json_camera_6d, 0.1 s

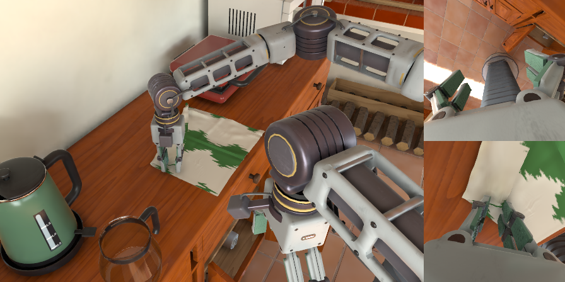R -114 59 1033, 0 78 63, 100 4 -6, 28. L 106 181 543, 0 77 64, -26 -62 74, 112. Camera 732, 0 -77 -64
{"right": {"position": [-0.114, 0.059, 1.033], "rotation": [0.078, -0.623, 0.778, 0.997, 0.045, -0.064], "gripper": 0.028}, "left": {"position": [0.106, 0.181, 0.543], "rotation": [-0.967, 0.165, -0.196, -0.256, -0.618, 0.743], "gripper": 0.112}}

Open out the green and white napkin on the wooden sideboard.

{"right": {"position": [-0.115, 0.059, 1.033], "rotation": [0.078, -0.623, 0.778, 0.997, 0.044, -0.064], "gripper": 0.028}, "left": {"position": [0.106, 0.181, 0.544], "rotation": [-0.967, 0.165, -0.196, -0.256, -0.619, 0.743], "gripper": 0.112}}
